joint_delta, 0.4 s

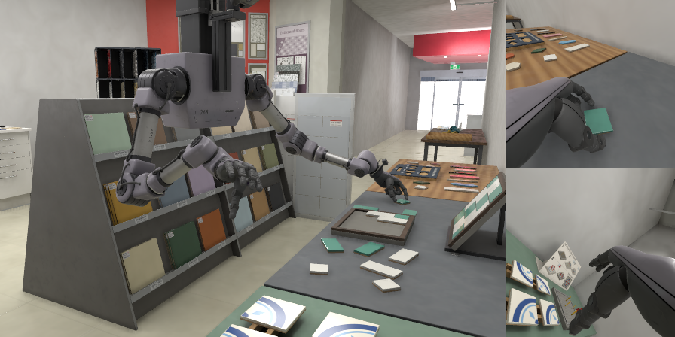R joints 0 20 126 147 55 -155, 547 -353 225, 56 -56 -61, 69 -8 72, 96, tips 15 -12 123, 26 105 124, 5 106 125, -16 106 122, -40 102 103. L joints 3 45 64 21 -34 91, 479 708 19, 55 -17 -82, -18 -98 8, 39, tips 15 -9 124, 24 -83 125, 5 -43 74, -11 -40 66, -27 -38 60. Torso joints 520. Base. Camera 1179 -1015 467, -66 73 -18, 74 67 1

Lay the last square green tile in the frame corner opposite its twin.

R500502500501501501500 L522482471487511485493t500496500i500506500m500500500r500500501l500501500 B500500500
